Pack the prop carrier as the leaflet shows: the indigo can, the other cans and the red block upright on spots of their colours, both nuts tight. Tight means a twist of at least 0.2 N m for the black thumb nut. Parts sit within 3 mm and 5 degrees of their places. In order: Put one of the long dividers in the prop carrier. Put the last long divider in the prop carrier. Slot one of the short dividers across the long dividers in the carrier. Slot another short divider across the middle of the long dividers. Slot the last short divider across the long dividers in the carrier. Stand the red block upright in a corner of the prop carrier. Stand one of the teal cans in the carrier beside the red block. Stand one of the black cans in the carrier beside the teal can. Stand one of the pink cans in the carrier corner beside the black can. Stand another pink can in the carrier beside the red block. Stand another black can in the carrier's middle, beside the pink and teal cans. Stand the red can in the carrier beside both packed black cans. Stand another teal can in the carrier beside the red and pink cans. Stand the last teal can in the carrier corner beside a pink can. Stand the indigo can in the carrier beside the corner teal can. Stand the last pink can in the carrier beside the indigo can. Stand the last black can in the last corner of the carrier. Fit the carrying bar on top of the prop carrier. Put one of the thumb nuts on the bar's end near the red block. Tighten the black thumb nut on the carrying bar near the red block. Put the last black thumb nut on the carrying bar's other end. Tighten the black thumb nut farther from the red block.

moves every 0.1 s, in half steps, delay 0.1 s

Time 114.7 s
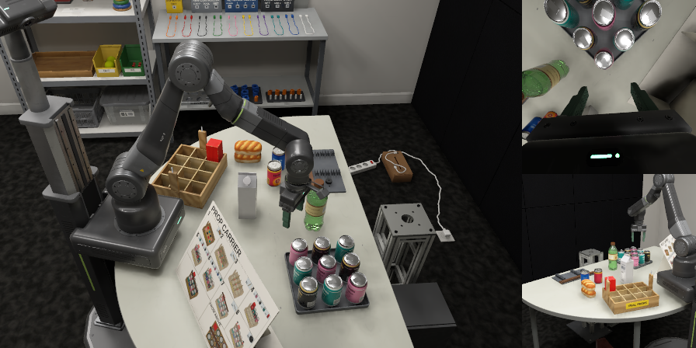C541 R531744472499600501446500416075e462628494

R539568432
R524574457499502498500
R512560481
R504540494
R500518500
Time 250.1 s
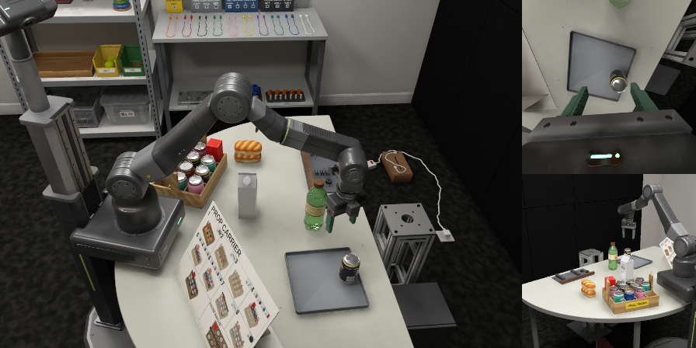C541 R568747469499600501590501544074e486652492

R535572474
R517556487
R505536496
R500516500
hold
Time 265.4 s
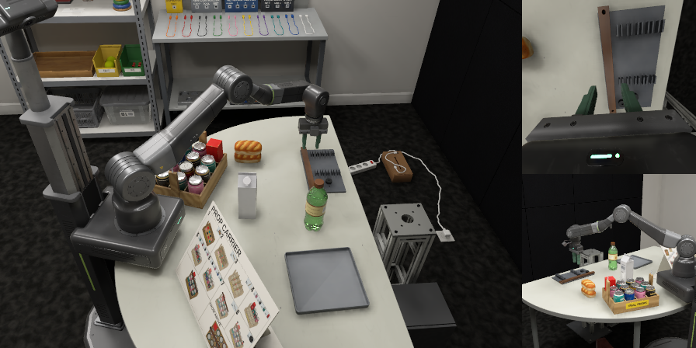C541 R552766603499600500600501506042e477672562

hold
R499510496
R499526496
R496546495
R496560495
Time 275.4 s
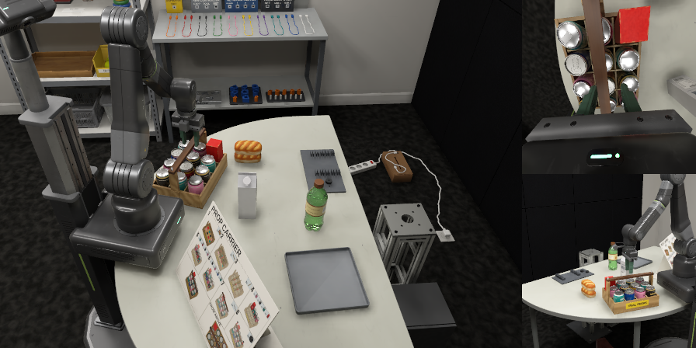C541 R438748583500600500596500471041e411616535

R613520498
R619526498499498498500
R618526496499498498500
R618528496499498498500
R620528496
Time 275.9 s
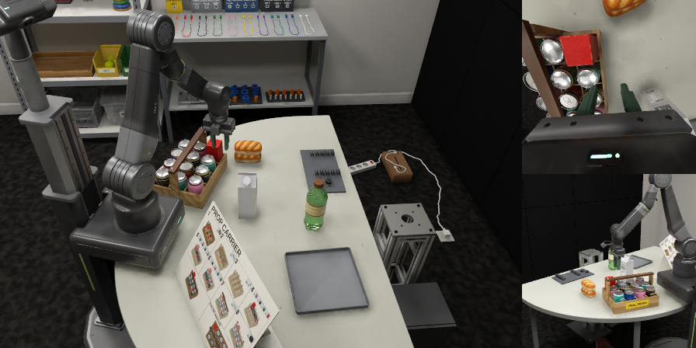C541 R472755583500600500596500473041e429624545

R621528497502496499500
R619526498
R618526496499498498500
R618528496499498498500
R617528499499498498500
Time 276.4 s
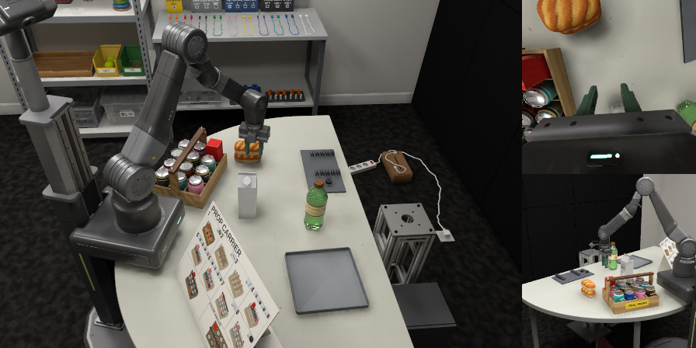C541 R505763582499600500597501476041e451636550

R617526499499498498500
R616526497501498497500
R618526496501498497500
R619526498
R617526499500498500500
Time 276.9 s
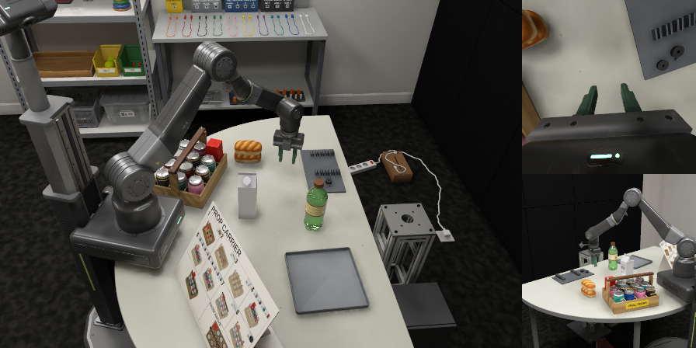C541 R537770582500600500597500477041e471654552

R614526498500496500500
R613526498
R602522498501498497500
R585518498
R557512498
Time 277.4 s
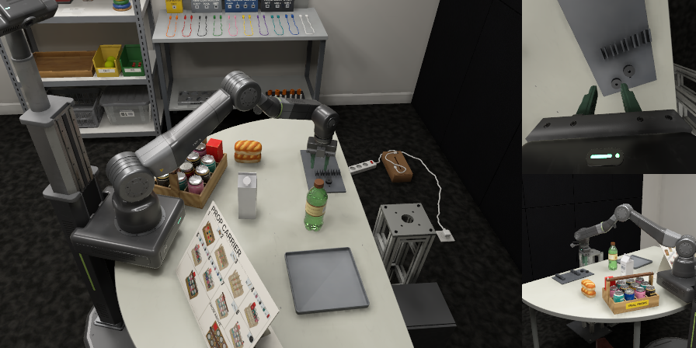C541 R566777582499600500598501480041e487680552

R533506498
R515500499
hold
hold
hold
hold
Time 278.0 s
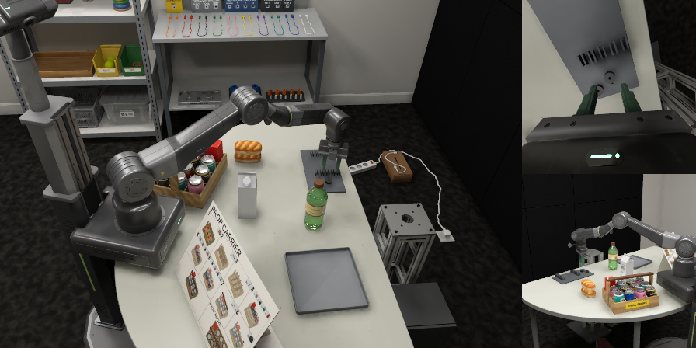C541 R571778582500600500598500480041e490685552

hold
R496496501500498500500
hold
R497496499
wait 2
R497508499
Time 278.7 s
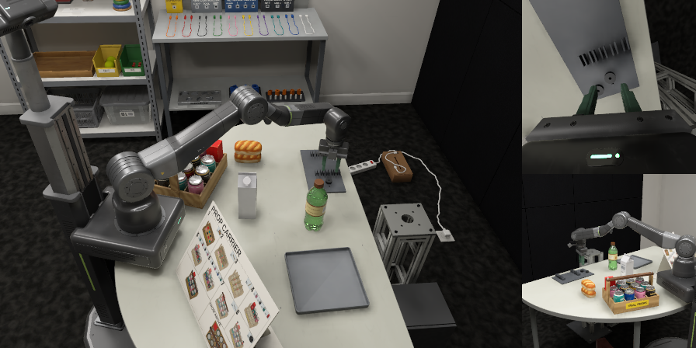C541 R571778582500600500598500480041e490685552

R499520498
R501536497
R501548497
R499552498
R499546498
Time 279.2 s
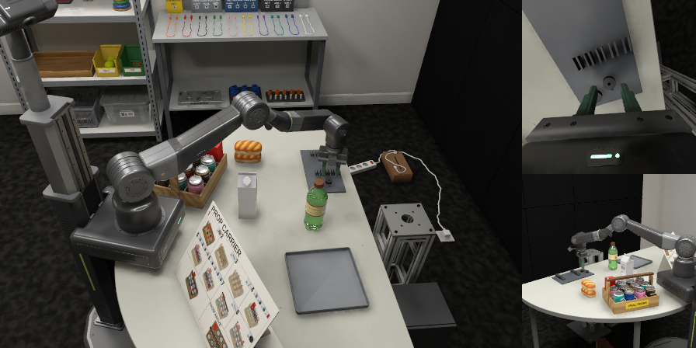C541 R571790582500600500598500480041e491693553

R499532498
R497520497500500500479
R497508499
hold
hold
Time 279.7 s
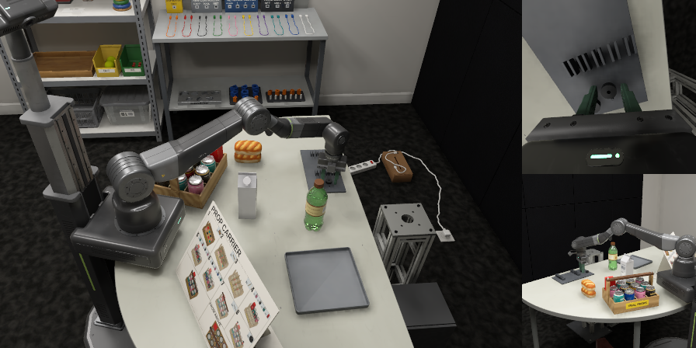C541 R571794581500600500598500480035e492696553

R497498499
hold
hold
hold
R497498499500500500490
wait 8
R497486499
R497470499
R496444500
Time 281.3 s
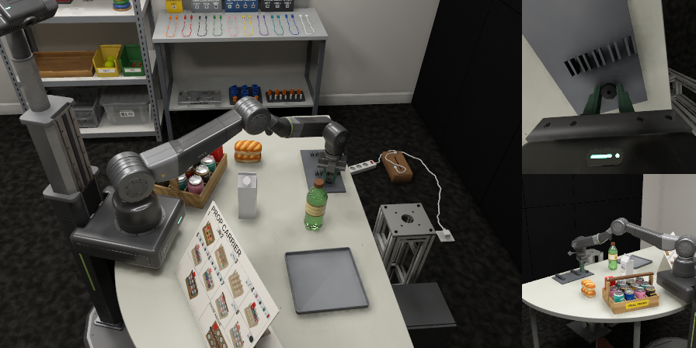C541 R571792582500600500598500480026e492695553

R487428500500496500500
R468422506499488498500
R447426511500480500500
R420434519500470500500
R400446525500462500500
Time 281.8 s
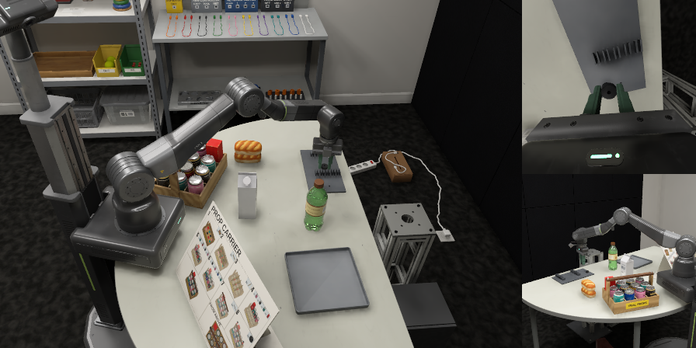C541 R557772585500600500600500499026e483672553

R387456530500456500500
R383464529500454500500
R383470529501454502500
R381472530499454503500
R381472530498454501500
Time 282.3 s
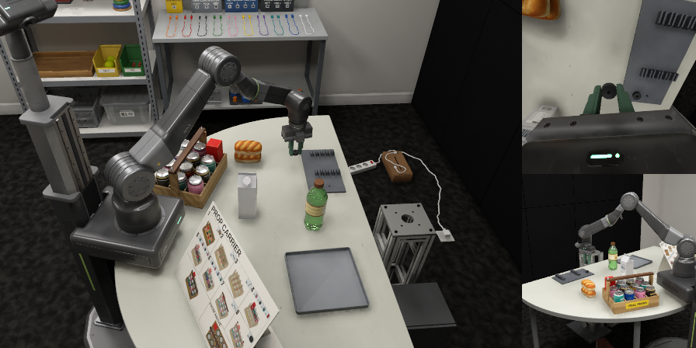C541 R529764593500600500593500537026e464650556

R381472530500454500500
R381472530501454502500
R381472530501454502500
R382472532500454500500
R383472531500454500500
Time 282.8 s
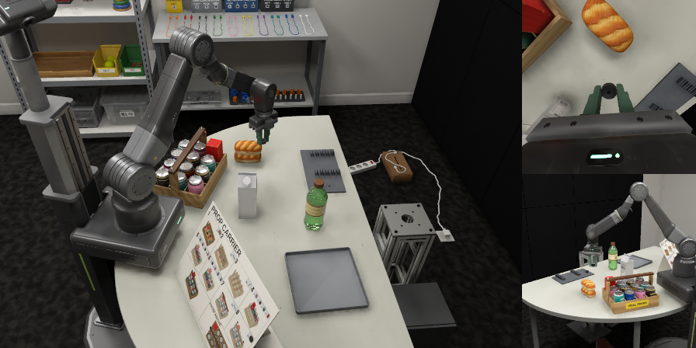C541 R494756602501600500565500576026e443636556

R383472529500454500500
R383472529501454502500
R381472530501454502500
R383474529501456502500
R385474528500456500500
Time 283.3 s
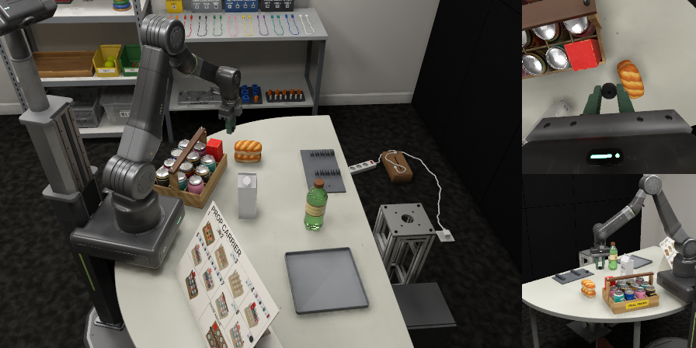C541 R462749611501600500526499596026e424628555

R391476528498458501500
R408478524499464503500
R428482519501470502500
R450488510501480502500
R470492505500488500500
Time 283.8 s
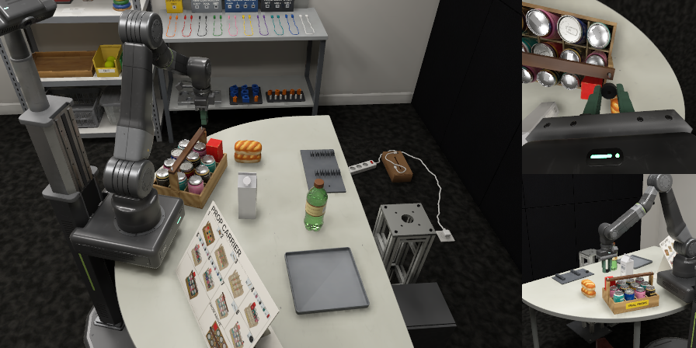C541 R441744616500600500499500600026e412624553

R488496502
hold
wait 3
R501500497
R503502497
hold
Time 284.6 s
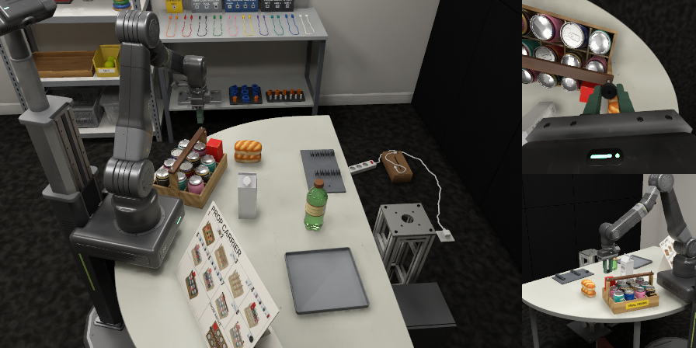C541 R441744617501600500497500600026e411624553

hold
hold
R500506496501500502500
R500514496
R501520497
R501520497
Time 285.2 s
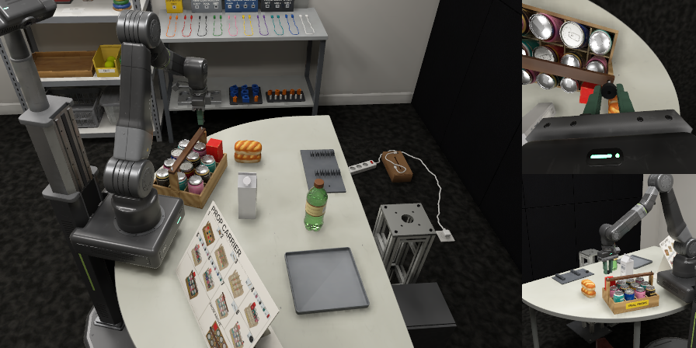C541 R441747616500600500497500600026e412625555

R501518497
R501514497
R502512499
R500510500
R499508498
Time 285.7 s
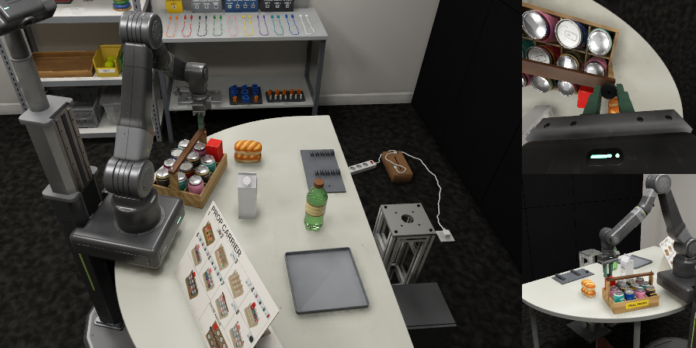C541 R441751616500600500497500600026e413627557

R499506496
R501502497
hold
hold
R501500497500542500500
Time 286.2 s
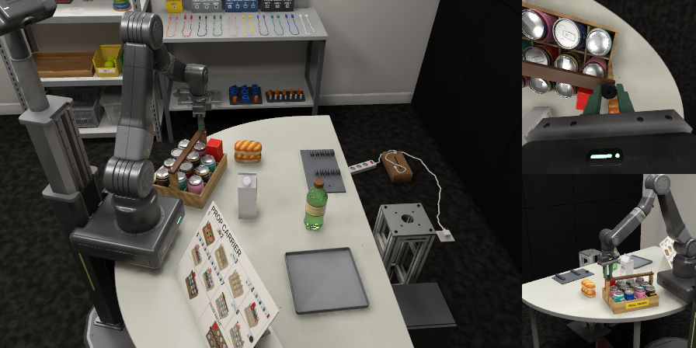C541 R441752616500600500497500600026e413627558

R501500497500586500500
R501500497500602500500
R501500497500604500500
R501500497500604500500
R501500497500604500500
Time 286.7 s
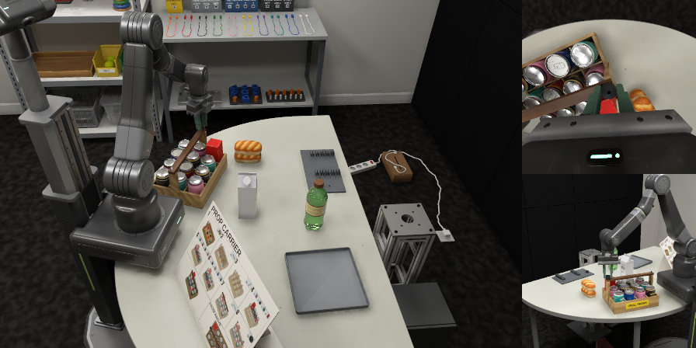C541 R441752616500600500577500564026e413627557

R501500497500604500500
R501500497501604502500
R501500497501604502500
R501500497500604500500
R501500497500602500500
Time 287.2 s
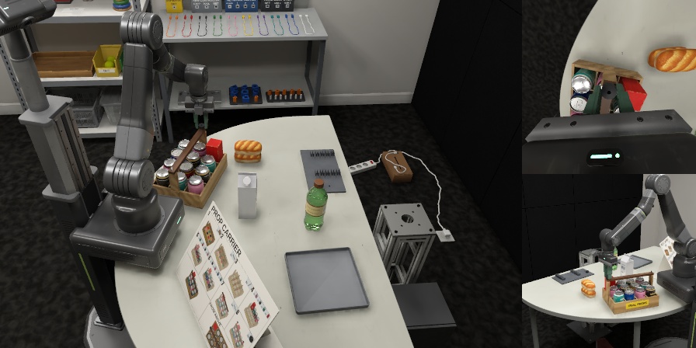C541 R441752616500600500596500472026e413627557

R501500497501602502500
R501500497501604502500
R501500497501604502500
R501500497501604502500
R501500497501604502500
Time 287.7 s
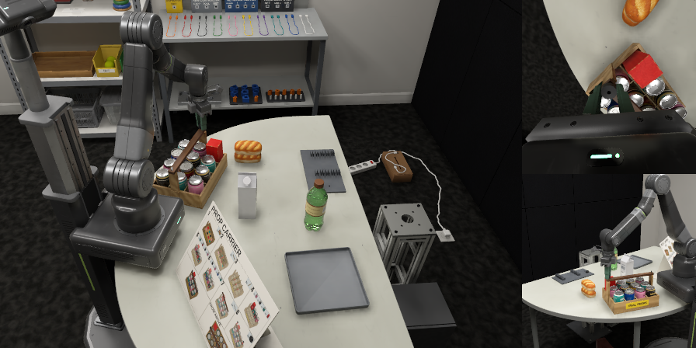C541 R441752616500600500540500408026e413627557

R501500497500604500500
R501500497500604500500
R501500497500604500500
R501500497500604500500
R501502497501602502500
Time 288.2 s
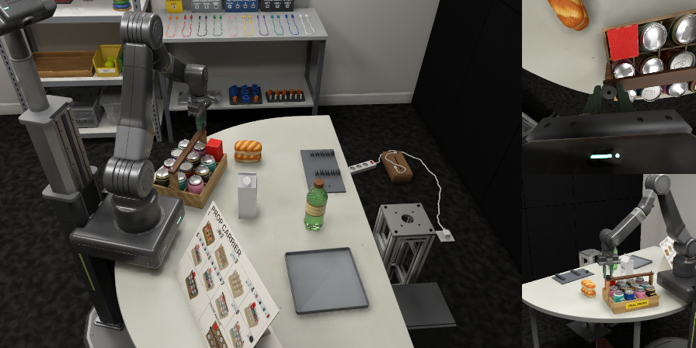C541 R441752616500600500445500416026e413627557

R501502497501602502510
R501502497500604500500
R501502497498598501500
R501502497499560503500
R501500497500520500500
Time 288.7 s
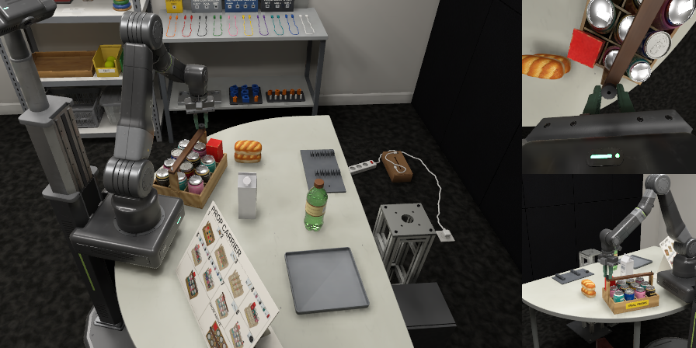C541 R441753616500600500400500492036e413628558

hold
R499498498
hold
hold
R499498498500494500500
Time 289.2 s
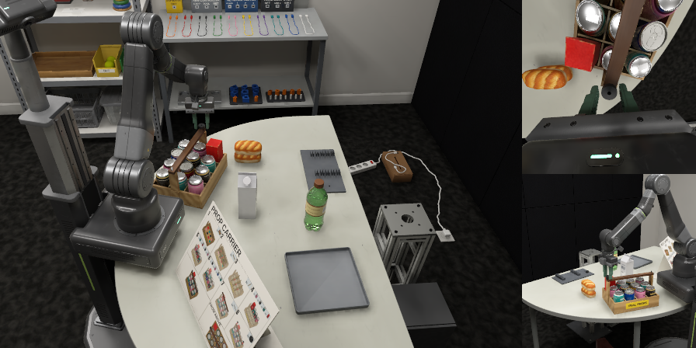C541 R441753616500600500400500495036e413627558

R499498498500484500500
R501500497500448500500
R501500497500412500500
R499498498502396499500
R499498498502392499500
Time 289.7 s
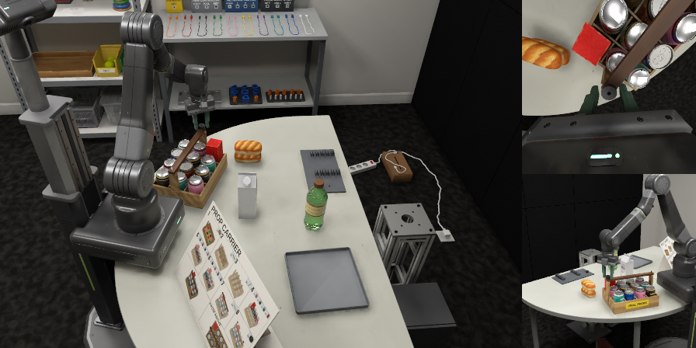C541 R441753616500600501425501434036e413627558

R501498497500392500500
R502500499500394500500
R502500499500394500500
R499498498500392500500
R499498498500392500500
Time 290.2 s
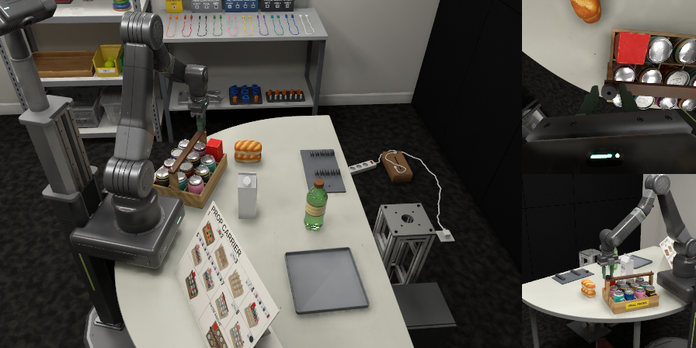C541 R441753616500600500517501401036e413627558

R501498497500392500500
R501500497500392500500
R501500497500392500500
R499500498502392499500
R499498498502394499500
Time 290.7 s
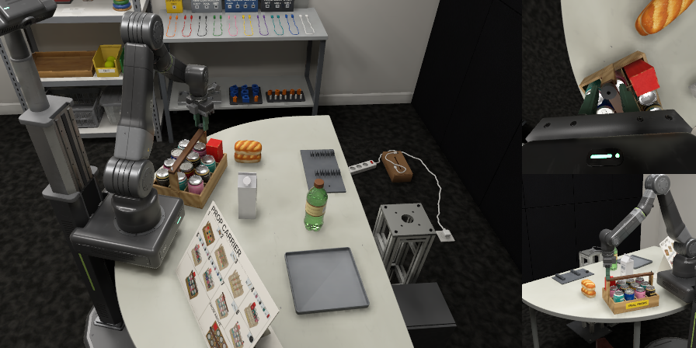C541 R441753616499600501589501454036e413627558

R501498497499394498500
R501498497499392498500
R499500498500392500500
R499500498500392500500
R501498497502392499500
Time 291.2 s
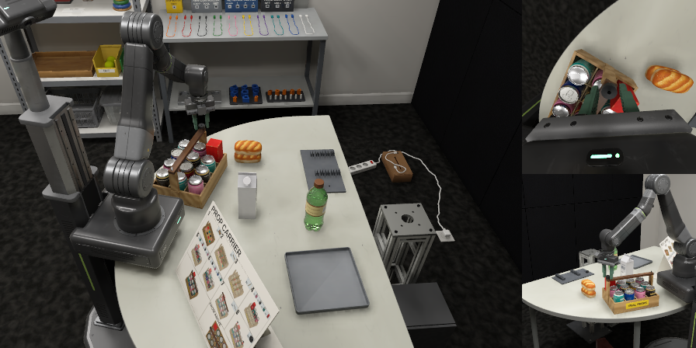C541 R441753616500600500580500560036e413627558

R501498497502394499500
R501498497500394500500
R500500500500392500500
R500500500500392500500
R501498497502392499500
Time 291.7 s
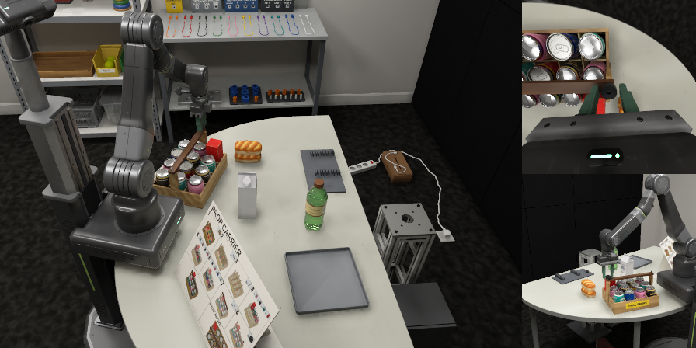C541 R441753616499600500502500600036e413628558

R501498497502392499500
R501498497502394499500
R499500498500394500500
R499500498499398498481
R501498497502430499500
